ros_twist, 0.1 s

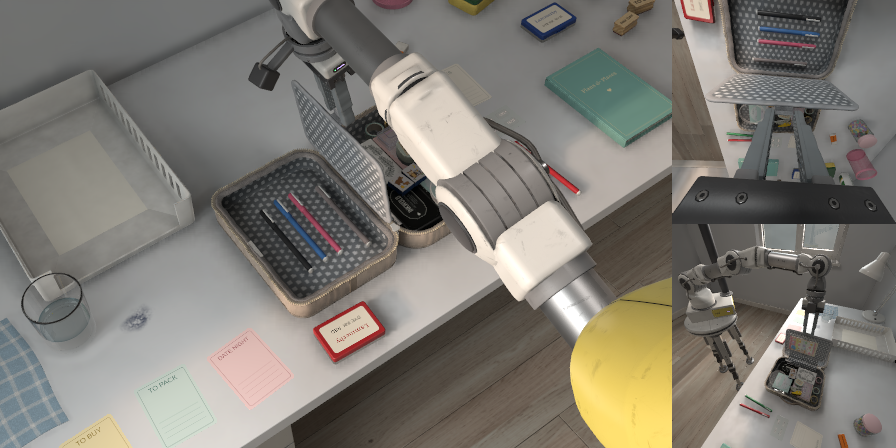R 552 448 228, 19 -12 -97, 70 71 5, 23. Camera -240 281 1036, 59 14 -79, 17 -98 -4

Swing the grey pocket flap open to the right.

twist: {linear: {x: 0.138, y: -0.131, z: -0.043}, angular: {x: 0.33, y: 0.18, z: 0.06}}
gripper: {position: 0.000}
